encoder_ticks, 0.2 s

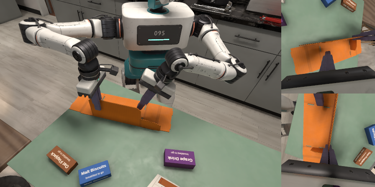R joints 111 62 -100 115 -77 95 -18, 402 -282 80, 0 0 -100, 94 -34 0, 2. L joints 78 9 -66 94 85 -88 63, 409 -108 75, -4 -43 -90, -31 -85 42, 0. Torso joints 230. Base. Camera 856 -164 608, -70 9 -71, 10 99 2
3316,2753,915,3352,1170,3124,1848,2,2934,2153,1299,3120,3021,1046,2762,0,230,0,0,2048

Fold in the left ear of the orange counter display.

3316,2754,915,3353,1168,3123,1848,0,2953,2160,1323,2992,3066,1009,2640,0,230,0,0,2048
